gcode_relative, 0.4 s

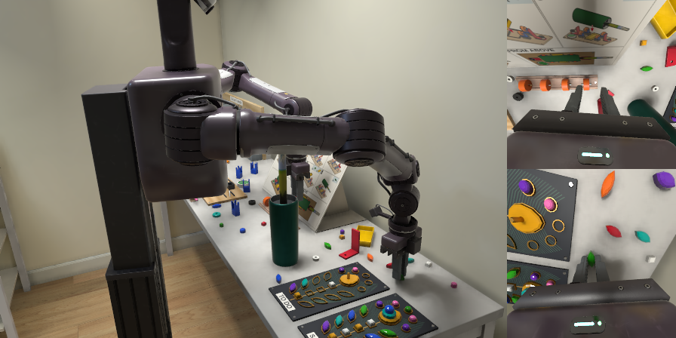R 563 -82 826, 0 0 -100, 86 51 0, 13. L 378 278 918, 0 -1 -100, 15 -99 1, 34. Base. Camera 96 -957 1460, 11 94 -33, 99 -13 -5

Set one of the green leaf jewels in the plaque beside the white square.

T1 G91 G1 X-64.3 Y-13.1 Z38.9 A0.4 B-0.1 C10.9 S0.0
